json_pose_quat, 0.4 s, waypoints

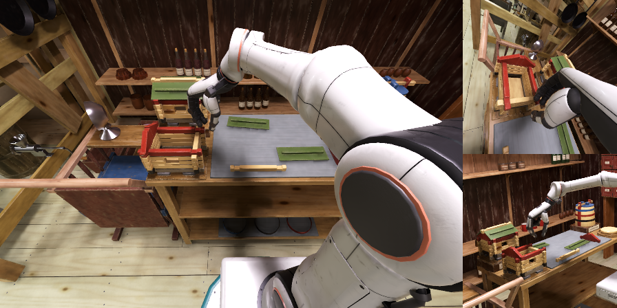R 550 238 208, -1 1 -100, 62 79 0, 25, tips 21 43 177, 33 90 178, 9 90 178, -14 57 94, -30 55 84. Base. Camera 20 156 634, 67 -1 -74, -1 -100 0
{"arm": {"position": [0.550, 0.238, 0.208], "rotation": [0.005, -0.326, -0.945, -0.001], "gripper": 0.025, "thumb": [0.021, 0.043, 0.177], "index": [0.033, 0.090, 0.178], "middle": [0.009, 0.090, 0.178], "ring": [-0.014, 0.057, 0.094], "little": [-0.030, 0.055, 0.084]}, "base": [0.000, 0.000, 0.000]}

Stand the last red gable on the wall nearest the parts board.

{"arm": {"position": [0.553, 0.160, 0.194], "rotation": [0.003, -0.522, -0.853, 0.002], "index": [0.033, 0.089, 0.178], "ring": [-0.014, 0.058, 0.093]}}
